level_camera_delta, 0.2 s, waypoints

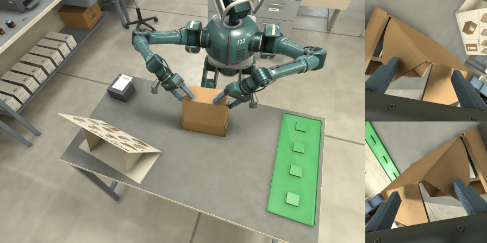R -63 835 700, 59 75 -30, -60 65 46, 86. L 108 837 651, -65 76 2, -76 -65 -10, 85. Base. Camera 1059, -8 83 56, 100 9 0

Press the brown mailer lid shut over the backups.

R519514507490501503499 L488514516491500503499 B500500500
